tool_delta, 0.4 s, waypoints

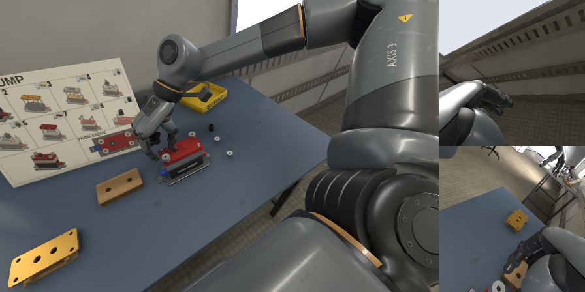R -149 325 279, 0 100 -1, -76 0 -65, 16, tips 17 23 123, 26 69 125, 6 43 75, -13 40 67. L -620 274 -150, -1 100 0, 97 1 -23, 96, tips 17 13 122, 29 -106 123, 6 -107 125, -18 -107 121. Base. Camera 1285, 0 74 67, 100 0 0

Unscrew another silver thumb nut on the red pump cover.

R501500519500500500495t500504500i499495500m500500500r500500500 L500500500 B500500500
